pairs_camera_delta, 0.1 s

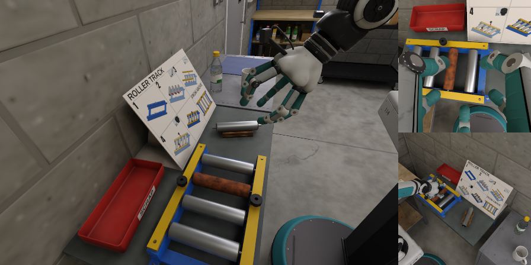R 141 -64 483, -57 61 55, 77 16 62, 78, tips 0 -47 147, 45 -14 147, 28 38 147, -28 38 147, -45 -14 147. Base. Camera 527, -5 -77 -63

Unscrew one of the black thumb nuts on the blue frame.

position x=-1 y=+1 z=+0 rotation rx=+0.0 ry=+0.1 rz=+0.0 grip=+1 thumb thumb_x=+0 thumb_y=+0 thumb_z=+0 index index_x=+1 index_y=+0 index_z=+0 middle middle_x=+1 middle_y=+0 middle_z=+0 ring ring_x=-1 ring_y=+0 ring_z=+0 little little_x=-1 little_y=+0 little_z=+0 | base forward=+20 left=+51 turn_left=+0.5
